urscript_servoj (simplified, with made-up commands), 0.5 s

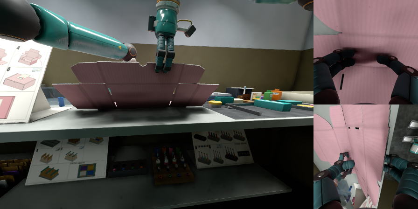R joints 123 48 -62 100 -91 95 72, 527 -9 149, 23 12 -96, -96 -12 -25, 47, tips 0 -32 129, 12 31 131, -12 32 131. L joints 116 41 -78 57 -88 88 -42, 660 123 2, 1 1 -100, 12 -99 -1, 46, tips 0 32 129, 12 -31 130, -12 -31 130. Torso joints 337. Base. Head 0 12. Camera 181 0 112, 98 0 -20, 0 -100 0
right: servoj([2.1506, 0.8338, -1.0861, 1.7403, -1.5821, 1.6505, 1.2578])
right: rq_move(161)
right: set_thumb([0.000, -0.032, 0.129])
right: set_index([0.012, 0.031, 0.131])
right: set_middle([-0.012, 0.032, 0.131])
left: servoj([2.0324, 0.7237, -1.3552, 0.9950, -1.5340, 1.5411, -0.7305])
left: rq_move(162)
left: set_thumb([0.000, 0.032, 0.129])
left: set_index([0.012, -0.031, 0.130])
left: set_middle([-0.012, -0.031, 0.130])
set_torso([0.337])
set_base([0.000, 0.000, 0.0000])
set_head([-0.0003, 0.2048])

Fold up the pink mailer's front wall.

right: servoj([2.2605, 0.6946, -1.0910, 1.2692, -1.5372, 1.7312, 0.9702])
right: rq_move(163)
right: set_index([0.012, 0.031, 0.130])
right: set_middle([-0.012, 0.030, 0.130])
left: servoj([2.0194, 0.7201, -1.3584, 0.9938, -1.5359, 1.5275, -0.7343])
left: rq_move(160)
left: set_thumb([0.000, 0.032, 0.131])
left: set_index([0.012, -0.032, 0.131])
left: set_middle([-0.012, -0.032, 0.132])
set_head([0.0025, 0.2048])
